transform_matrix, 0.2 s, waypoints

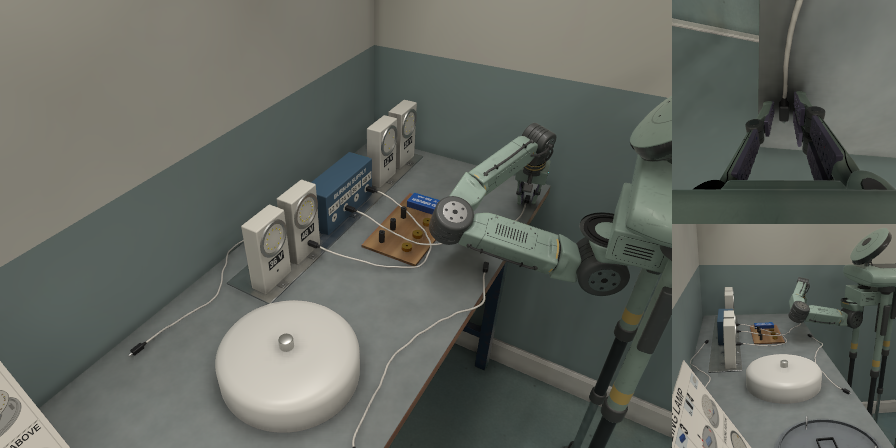R 453 -328 24, 2 -31 -95, 100 7 0, 25. Base. Camera 288 1146 976, 39 -70 -60, -88 -47 -4
matrix: -0.061 0.998 0.023 0.453 0.948 0.065 -0.310 -0.328 -0.311 0.002 -0.950 0.024; gripper: 0.025
base: 0.000 0.000 0.000

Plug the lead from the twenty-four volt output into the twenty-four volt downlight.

matrix: -0.064 0.998 0.016 0.453 0.947 0.066 -0.315 -0.328 -0.315 -0.005 -0.949 0.024; gripper: 0.000
